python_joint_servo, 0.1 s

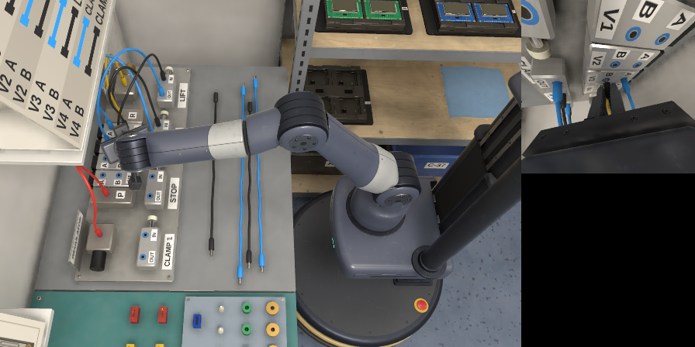R joints -4 49 50 -43 66 77, 720 -92 72, 34 -60 -72, 87 50 0, 11. Torso joints 301. Base. Camera 426 545 1073, -4 -48 -88, -100 1 4
arm.servo_j([-0.071, 0.861, 0.868, -0.752, 1.146, 1.347])
arm.gripper.move(0.011)
torso.move(0.301)
base.move(0.000, 0.000, 0.000)

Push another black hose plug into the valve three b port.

arm.servo_j([-0.069, 0.874, 0.881, -0.754, 1.131, 1.361])
arm.gripper.move(0.000)
